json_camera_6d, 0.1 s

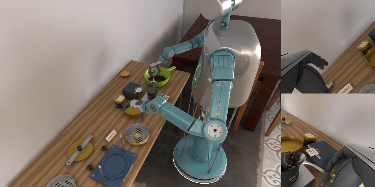R 103 -131 1590, -5 97 24, -100 -6 6, 0, tips 18 36 106, 19 54 108, 6 43 70. L -34 112 1144, -19 63 76, 82 53 -23, 96, tips 15 12 123, 21 -106 124, 4 -106 125. Base. Camera 1076, -6 -76 -65
{"right": {"position": [0.103, -0.131, 1.590], "rotation": [-0.069, 0.237, -0.969, -0.997, -0.060, 0.056], "gripper": 0.000, "thumb": [0.018, 0.036, 0.106], "index": [0.019, 0.054, 0.108], "middle": [0.006, 0.043, 0.070]}, "left": {"position": [-0.034, 0.112, 1.144], "rotation": [0.543, -0.573, 0.614, 0.817, 0.529, -0.230], "gripper": 0.096, "thumb": [0.015, 0.012, 0.123], "index": [0.021, -0.106, 0.124], "middle": [0.004, -0.106, 0.125]}, "base": [0.000, 0.000, 0.000]}

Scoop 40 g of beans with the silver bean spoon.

{"right": {"position": [0.099, -0.107, 1.575], "rotation": [-0.112, 0.247, -0.963, -0.991, -0.100, 0.090], "gripper": 0.000, "thumb": [0.019, 0.040, 0.104], "index": [0.020, 0.051, 0.106], "middle": [0.006, 0.044, 0.069]}, "left": {"position": [-0.034, 0.112, 1.144], "rotation": [0.543, -0.572, 0.614, 0.817, 0.529, -0.230], "gripper": 0.096, "thumb": [0.015, 0.012, 0.123], "index": [0.021, -0.106, 0.124], "middle": [0.004, -0.106, 0.125]}, "base": [0.000, 0.000, 0.000]}
